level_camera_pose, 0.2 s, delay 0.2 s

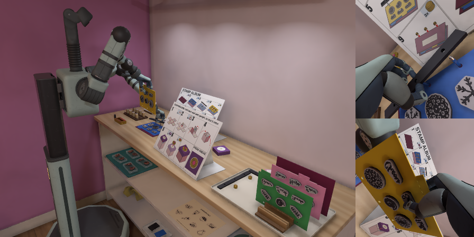R -183 375 1494, 17 97 -19, 80 -3 60, 3, tips 13 29 104, 17 44 106, 4 45 105, -11 44 103. L -120 654 1732, 1 100 2, -63 2 -77, 8, tips 15 -24 91, 15 -52 92, 5 -38 53, -9 -36 47. Base. Camera 690, 0 34 94, 100 0 0
R454594624517597481580497560003t500500500i500500500m500500500r500500500 L470664683501600502437502423008t500500500i500500500m500500500r500500500 B500500500

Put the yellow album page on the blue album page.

R454594623518597481580497560000t502531484i499476487m500493497r501496498 L470661683504600504430506429000t500496499i501505498r500501500
